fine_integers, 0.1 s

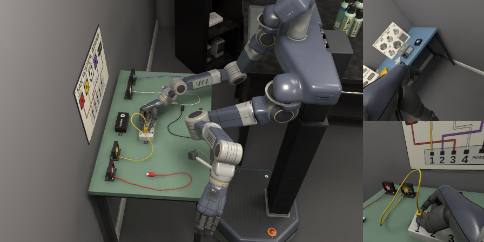R 598 38 64, 13 70 -70, 99 -1 17, 4, tips 16 32 125, 16 59 127, 7 44 66, -10 43 58, -22 41 52. L 326 557 256, 0 -1 -100, -37 -93 1, 96, tips 15 12 123, 21 -106 124, 4 -106 125, -13 -107 122, -28 -104 102. Base. Camera 367 1136 1358, 4 -66 -75, -100 -7 0
59764,3753,6394,-17511,-18698,-9047,420,1558,3230,12453,1551,5878,12665,672,4423,6556,-981,4253,5818,-2181,4085,5232,32619,55675,25593,30800,-5876,-32,9600,1507,1200,12309,2109,-10566,12423,401,-10620,12530,-1253,-10690,12154,-2813,-10437,10222,0,0,0

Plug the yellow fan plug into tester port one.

59743,3753,6020,-17491,-18704,-9082,0,1678,4055,12249,1668,5000,12418,670,4423,6568,-995,4204,5763,-2134,4057,5245,32643,55689,25577,30798,-5876,-34,9600,1507,1200,12309,2108,-10566,12423,401,-10620,12530,-1253,-10690,12154,-2813,-10437,10222,-8,-6,0
